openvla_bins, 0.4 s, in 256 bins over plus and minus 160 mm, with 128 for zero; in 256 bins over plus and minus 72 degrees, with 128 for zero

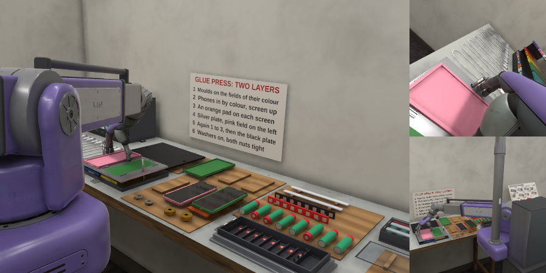R -282 56 1234, 3 95 32, -73 -20 65, 90, tips 15 -5 122, 24 99 120, 6 99 123, -9 31 78, -18 31 69. Base. Camera 1237, 2 -96 -27

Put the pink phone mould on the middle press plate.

131 125 126 128 128 128 233 128 129 128 128 127 128 128 127 128 128 128 128 128 129 130 128 128 128
